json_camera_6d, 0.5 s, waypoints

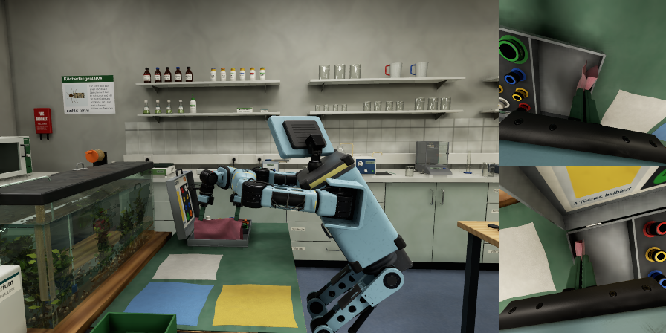R -244 257 1610, -19 98 11, 6 -10 99, 2. L -66 255 1597, -16 98 13, -6 12 -99, 2. Base. Camera 579, -1 -99 -12
{"right": {"position": [-0.244, 0.257, 1.610], "rotation": [-0.979, -0.198, 0.043, 0.063, -0.098, 0.993], "gripper": 0.002}, "left": {"position": [-0.066, 0.255, 1.597], "rotation": [0.986, 0.165, -0.038, -0.059, 0.124, -0.991], "gripper": 0.002}, "base": [0.000, 0.000, 0.000]}

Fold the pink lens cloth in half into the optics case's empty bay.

{"right": {"position": [-0.242, 0.286, 1.644], "rotation": [-0.988, -0.146, 0.055, 0.061, -0.043, 0.997], "gripper": 0.002}, "left": {"position": [-0.064, 0.285, 1.631], "rotation": [0.987, 0.159, -0.038, -0.058, 0.125, -0.990], "gripper": 0.001}, "base": [0.000, -0.001, 0.000]}
